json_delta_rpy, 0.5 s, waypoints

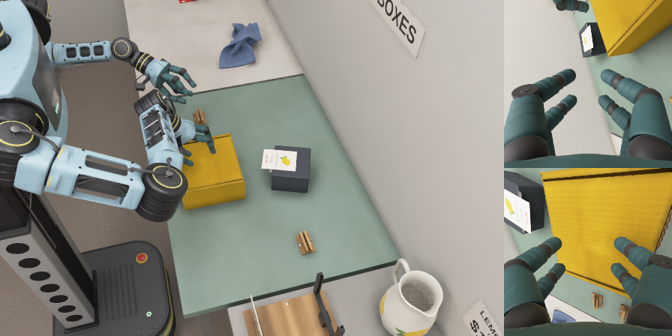R 424 6 135, 46 -2 -89, -89 2 -46, 60, tips 19 -38 131, 19 38 131, -19 38 130, -19 -38 131. L 426 188 202, 69 -61 -38, -25 29 -92, 28, tips 19 22 131, 19 -22 131, -19 -22 131, -19 22 131. Base. Camera 349 -856 1107, 16 61 -78, 97 -26 0

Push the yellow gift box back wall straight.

{"right": {"position": {"x": 159.0, "y": -5.4, "z": -4.8}, "rotation": {"roll": 0.2, "pitch": -0.2, "yaw": 0.0}, "thumb": {"thumb_x": 0.0, "thumb_y": -0.2, "thumb_z": 0.0}, "index": {"index_x": 0.0, "index_y": -0.1, "index_z": 0.0}, "middle": {"middle_x": 0.0, "middle_y": -0.4, "middle_z": 0.0}, "ring": {"ring_x": 0.0, "ring_y": 0.4, "ring_z": 0.0}}, "left": {"position": {"x": 22.9, "y": 26.4, "z": -0.6}, "rotation": {"roll": 6.6, "pitch": 10.5, "yaw": 22.5}, "index": {"index_x": 0.0, "index_y": -0.1, "index_z": -0.1}, "middle": {"middle_x": 0.0, "middle_y": -0.1, "middle_z": 0.0}, "ring": {"ring_x": 0.0, "ring_y": 0.1, "ring_z": -0.1}}}
